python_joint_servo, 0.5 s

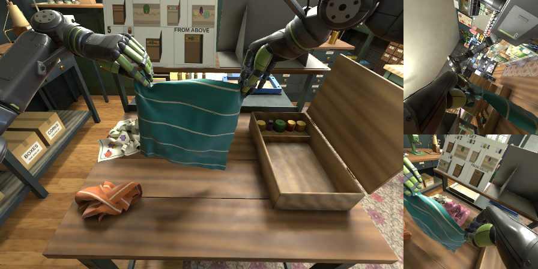R joints 128 44 -105 98 105 -57 54, 515 -86 343, -6 37 -93, 99 17 1, 0, tips 15 37 125, 21 50 126, 4 49 126, -12 47 122, -27 49 109. L joints 89 34 -58 55 146 -96 -88, 522 147 350, 6 -67 -74, 51 65 -56, 0, tips 13 -48 124, 22 -54 127, 1 -49 127, -13 -47 122, -28 -49 109. Torso joints 356. Base. Head 0 40. Camera 109 14 538, 76 -1 -65, 0 -100 1
right.servo_j([2.237, 0.760, -1.826, 1.709, 1.840, -1.000, 0.937])
right.gripper.move(0.000)
right.move_thumb(0.015, 0.037, 0.125)
right.move_index(0.021, 0.050, 0.126)
right.move_middle(0.004, 0.049, 0.126)
right.move_ring(-0.012, 0.047, 0.122)
right.move_little(-0.027, 0.049, 0.109)
left.servo_j([1.562, 0.601, -1.004, 0.968, 2.545, -1.676, -1.542])
left.gripper.move(0.000)
left.move_thumb(0.013, -0.048, 0.124)
left.move_index(0.022, -0.054, 0.127)
left.move_middle(0.001, -0.049, 0.127)
left.move_ring(-0.013, -0.047, 0.122)
left.move_little(-0.028, -0.049, 0.109)
torso.move(0.356)
base.move(0.000, 0.000, 0.000)
head.move(-0.001, 0.699)

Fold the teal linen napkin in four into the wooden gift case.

right.servo_j([2.247, 0.743, -1.831, 1.687, 1.828, -1.027, 0.927])
right.move_thumb(0.019, 0.071, 0.110)
right.move_index(0.019, 0.031, 0.117)
right.move_middle(0.005, 0.040, 0.121)
left.servo_j([1.555, 0.598, -1.010, 0.955, 2.538, -1.667, -1.520])
left.move_thumb(0.019, -0.076, 0.110)
left.move_index(0.019, -0.032, 0.117)
left.move_middle(0.005, -0.039, 0.120)
